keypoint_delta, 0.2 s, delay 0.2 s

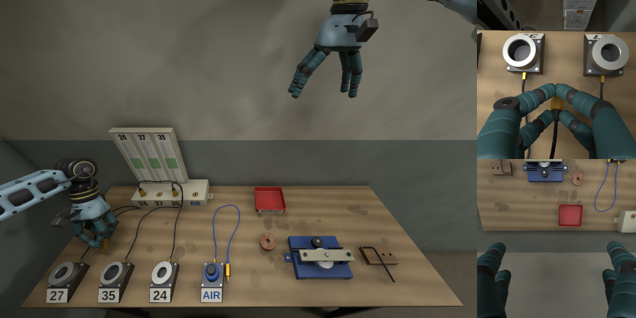R 199 124 396, 0 100 0, -100 0 -1, 112, tips 19 -66 131, 19 66 131, -19 66 131, -19 -66 131. L -418 498 206, 7 89 -44, -100 6 -4, 0, tips 18 6 131, 19 -7 131, -19 -10 131, -19 11 131. Base. Camera 581, 0 66 75, 100 0 0

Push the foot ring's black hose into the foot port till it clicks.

R500500500500501501500500501 L529472515500524578509522573t500498499i500504498m500506498r500494498 B500500500
